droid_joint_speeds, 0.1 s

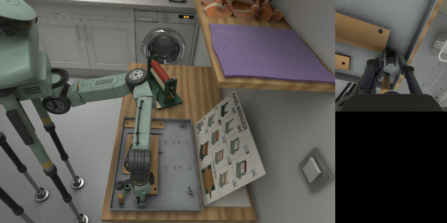R joints 13 106 92 98 -106 -86 -108, 459 -464 46, -1 0 -100, -4 -100 0, 36. Torso joints 592. Base. Camera 371 -829 890, 29 64 -71, 93 -35 7

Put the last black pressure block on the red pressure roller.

[0.00, 0.00, 0.00, 0.00, 0.00, 0.00, 0.00, 0.70, 0.000, 0.000, 0.000, 0.00]
